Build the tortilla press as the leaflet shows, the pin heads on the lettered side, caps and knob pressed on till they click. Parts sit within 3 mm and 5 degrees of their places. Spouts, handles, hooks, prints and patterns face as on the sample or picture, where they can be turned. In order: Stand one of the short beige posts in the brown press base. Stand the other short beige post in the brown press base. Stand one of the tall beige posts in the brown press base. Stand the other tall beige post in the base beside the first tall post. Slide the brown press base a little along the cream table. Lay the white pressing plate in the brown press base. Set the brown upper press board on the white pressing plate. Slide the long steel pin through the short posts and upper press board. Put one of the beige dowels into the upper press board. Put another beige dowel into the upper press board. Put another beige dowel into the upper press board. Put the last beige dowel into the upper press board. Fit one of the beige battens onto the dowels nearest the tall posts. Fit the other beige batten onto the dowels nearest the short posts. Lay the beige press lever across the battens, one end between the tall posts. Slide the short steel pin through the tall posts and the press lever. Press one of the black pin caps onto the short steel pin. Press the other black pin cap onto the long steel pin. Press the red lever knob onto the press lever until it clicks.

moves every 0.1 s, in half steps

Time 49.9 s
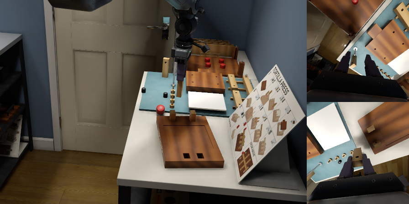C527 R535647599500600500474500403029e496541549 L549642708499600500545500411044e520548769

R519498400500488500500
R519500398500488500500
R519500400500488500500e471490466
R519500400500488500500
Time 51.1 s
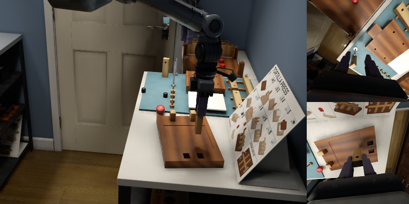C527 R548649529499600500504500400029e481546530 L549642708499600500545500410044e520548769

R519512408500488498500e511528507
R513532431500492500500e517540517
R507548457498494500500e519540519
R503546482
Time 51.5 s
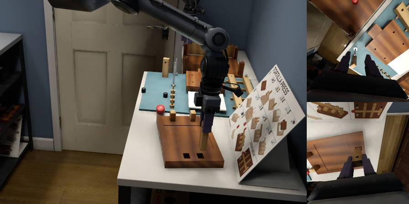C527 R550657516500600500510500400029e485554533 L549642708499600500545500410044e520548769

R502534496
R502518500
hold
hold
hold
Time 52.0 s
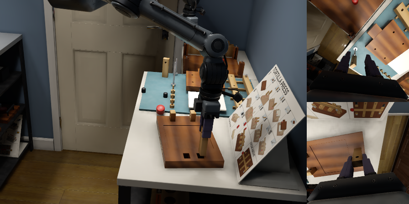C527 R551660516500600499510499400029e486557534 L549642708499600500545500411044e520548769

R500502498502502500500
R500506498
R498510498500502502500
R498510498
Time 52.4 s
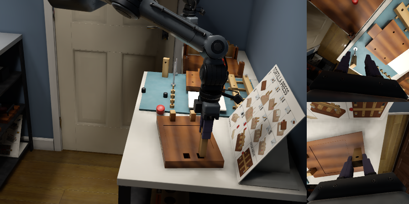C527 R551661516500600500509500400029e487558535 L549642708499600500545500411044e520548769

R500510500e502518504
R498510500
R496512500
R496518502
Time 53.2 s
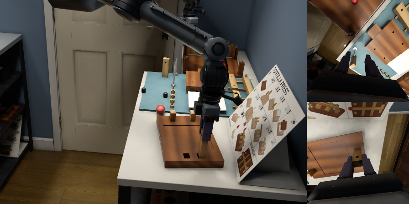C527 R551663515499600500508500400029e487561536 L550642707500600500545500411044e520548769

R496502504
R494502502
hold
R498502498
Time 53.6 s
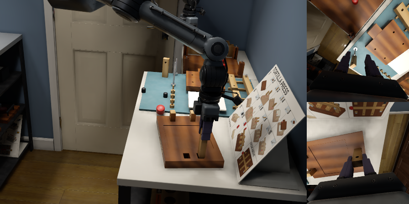C527 R550663516499600500508500400029e486561535 L549642708499600500545500411044e519548769

hold
hold
R496496498
R496490498
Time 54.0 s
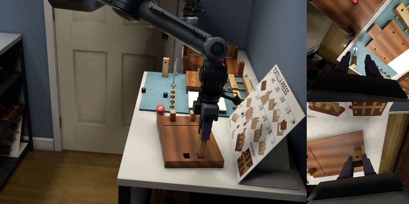C527 R550663516499600500508500400029e486560535 L549642708499600500545500411044e519548769

R500490498
hold
hold
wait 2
R502502502
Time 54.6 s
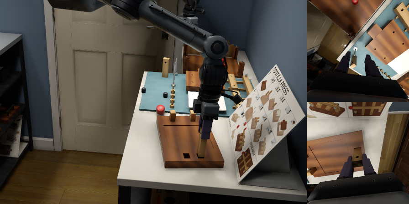C527 R550661515499600500508500400029e486559534 L549642708499600500545500411044e519548769

R502506502
R500510500
R498512500
R496512500
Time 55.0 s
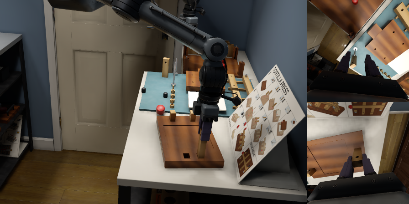C527 R550663516499600500508500400029e486561535 L549642708499600500545500410044e519548769

R498512502
R496516502
R496520504
R496522504
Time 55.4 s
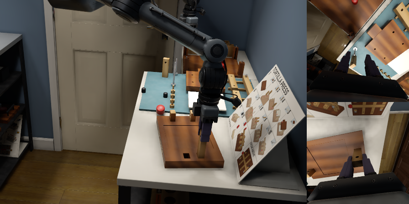C527 R550664516499600500508500400029e486561535 L549642707499600500545500410044e520548769

R496524504
R496528502
R494530502
R494530504
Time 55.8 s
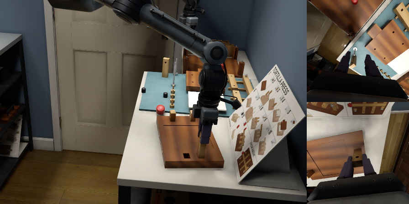C527 R550666516499600500508500400029e487563536 L549642707499600500545500411044e520548769

R494530504
R492530505
R490530507
R490530507
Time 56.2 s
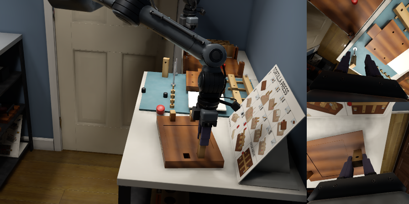C527 R550668516499600500508500400029e486564536 L550642707500600500545500410044e520548769

R489534509
R487538509
R485542509
R498504504
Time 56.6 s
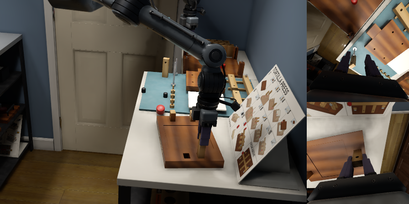C527 R550668516500600500508500400029e486564535 L550642707500600500545500410044e520548769

hold
hold
hold
hold
hold
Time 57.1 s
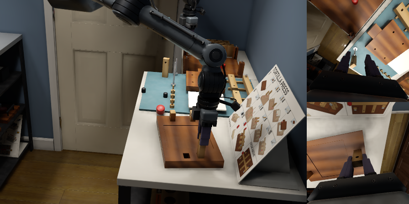C527 R550668516499600500508500400029e487564536 L549642708499600500545500411044e519548769

R500506502502500500515 L494502498500494500500
R500504502 L486502495500486500504
R500492502 L475502492500478500500
R498474502 L469504488500470500500
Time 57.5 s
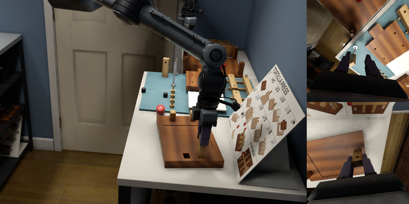C527 R550667516499600500508500400037e487563536 L546643707500600500553500415048e519549769

R496452502 L465504484500464500500
R490440505 L463504483500462500500
R470446524 L463504483500462500500
R447458540 L463506485500464500500
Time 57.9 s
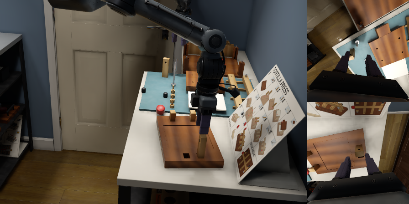C527 R547656518500600500508500400044e480555529 L538643703500600500575500434048e520550769

R429470549 L461506485500464500500
R424476556 L461504485500462500500
R424480558 L463504485500462500500
R424480558 L465508484500464502500
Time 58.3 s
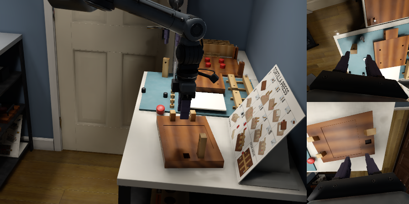C527 R532650528500600500508500400044e465550518 L531644700500600500589500455048e521552768

R424480558e446488474 L469524486500470502500e515506487
R422480558e448488478 L477540490500478500500e511514485
R424480556e453492481 L488542497500488500500e507516489
R431482551500500500500e459494485 L496536500e503518492
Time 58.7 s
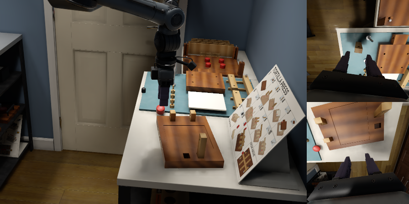C527 R513645543500600500508500400044e453548513 L524652697499600500597501474048e523554765

R449488538 L502520500e502510498
R468492524
R487496511
R496498502
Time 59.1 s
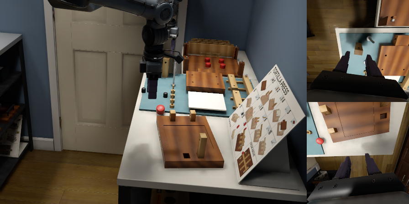C527 R505643548500600500508500400044e449547511 L525654697499600500597501474048e523556764

hold
hold
L500514500500498500500
L500530500500496500500
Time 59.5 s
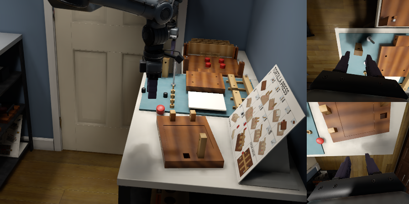C527 R505642548500600500508500400044e449547511 L525656698499600500597501475048e523556764

L500544498500494500500
L500552500500494500500
L500546500
L500534500
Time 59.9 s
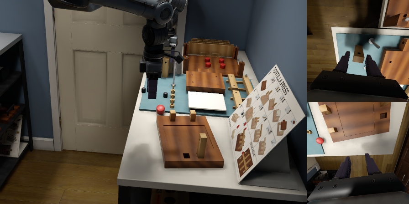C527 R505643548500600500508500400044e449547511 L525666697499600500598501478048e524561762

L500516500
L500504500
hold
L500500500500500500460
L500500500500500500460
L500500500500500500460
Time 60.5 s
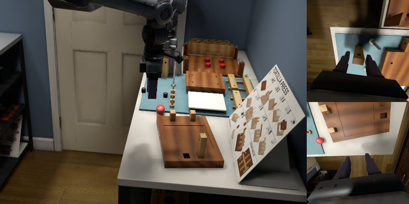C527 R505643548500600500508500400044e449547511 L525668697499600500598501478048e524563762

hold
L500500500500500500460
L500500500500500500470
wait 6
L500500498
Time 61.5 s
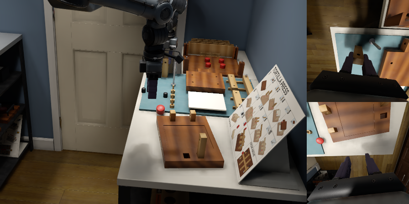C527 R505643548500600500508500400044e449547511 L525668697499600500598501478029e524563762

hold
hold
hold
L500488500
L500470500
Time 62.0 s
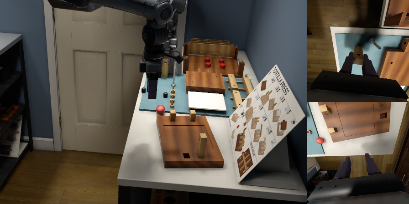C527 R505643548500600500508500400044e449547511 L525667697499600500598501478029e524562762

L502446500
L500426500e497458508
L500414500
L502410500
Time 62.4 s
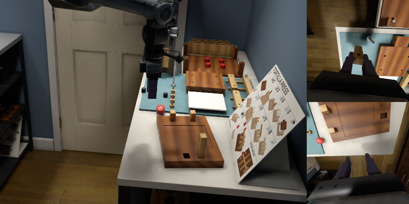C527 R505642548500600500508500400044e449547511 L525651697500600500598500478029e523554765

L500412502e491446509
L500420500e494434500
L500440500e494444498
R500500500 L500464500e496466496
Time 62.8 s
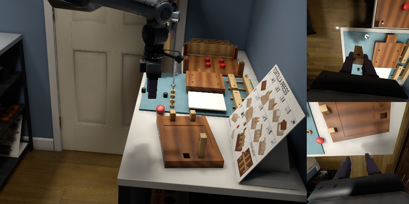C527 R506642548500600500508500400044e449547511 L525634697500600500598500478029e521542766

L500484500
hold
hold
hold
B502499497
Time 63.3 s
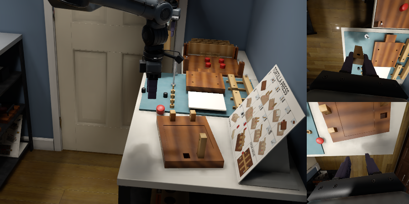C527 R505643548500600500508500400044e449547511 L525632697499600500598501478029e521540766

B506496487
B513492473
B520488459
B526484448
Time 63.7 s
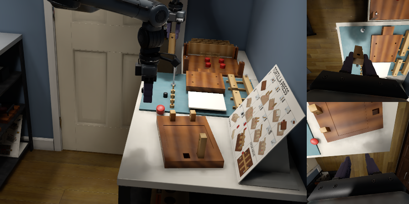C527 R501643539500600500500500400044e442547506 L532632686499600500596501471029e533540754

B530481439
B533479433
B535478429
B535477428
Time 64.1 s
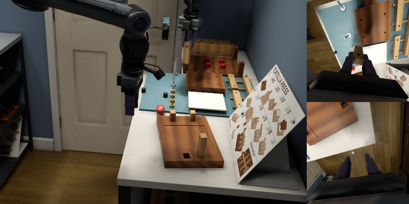C527 R487643514500600500480500402044e423547494 L547632651499600500588501452029e562540719

B533478430
B531480435
L498500502500500498500 B528483444
B523486454
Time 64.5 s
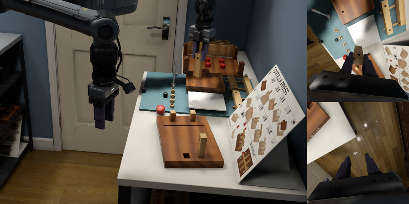C527 R469642492500600500461500408044e401547486 L555632615500600500576500436029e583540678

B517489465
B510493479
B503498492
hold
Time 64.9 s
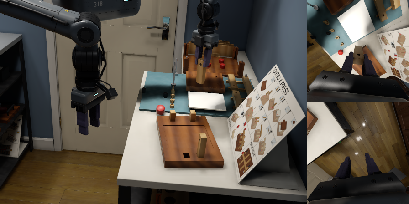C527 R460642485500600500454500411044e393547484 L555632601500600500571500430029e588540662

hold
hold
hold
hold
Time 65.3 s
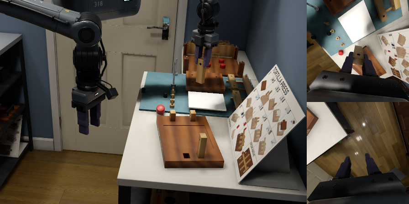C527 R461643486500600500455500411044e393547484 L555632602500600500572500430029e588540663

L497504484500504500500
L491508463500508500500
L487512435500514500500
L484518413500520500500
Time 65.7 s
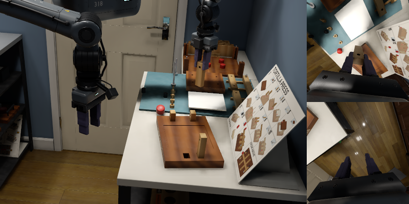C527 R461643486500600500455500411044e393547484 L554634594500600500567500426029e589540652

L481522399500524500500
L479522397498524500500e484500387
L479520397498524500500
L481520397498524500500
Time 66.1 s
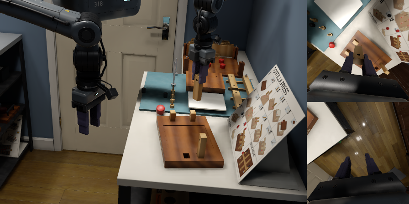C527 R461643486500600500455500411044e393547484 L550638575500600500554500416029e586540627

L479520397500524500500
L479522399500524500500
L479522397498524500500
L481520399498524500500e448508414
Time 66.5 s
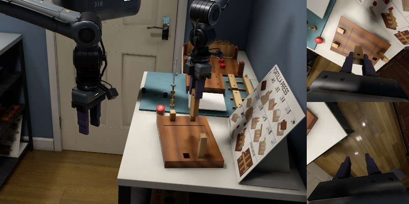C527 R461643486500600500455500411044e393547484 L544644549500600501535501406029e578544606

L481520399498524500500
L481522397498524500500
L479524399500524498500
L481524403500524498500
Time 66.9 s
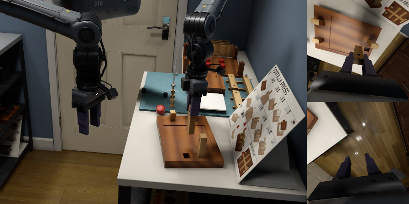C527 R461643486500600500455500411044e393547484 L540649526500600501517501401029e563547588

L487536427498518500500
L493550454498510500500
L499548480
L500536494
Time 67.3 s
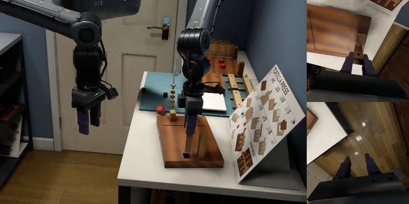C527 R461643486500600500455500411044e393547484 L537657515500600500508500400029e552555579

L502520500
hold
L500500500
hold
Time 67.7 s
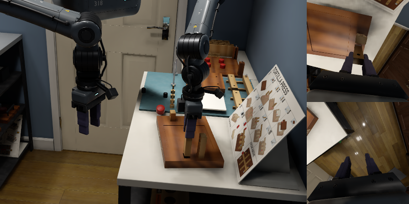C527 R461643486500600500455500411044e393547484 L538661515500600500508500400029e551557579

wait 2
L500502500
L500506500500500498500
L500510500500498498500
L500510500
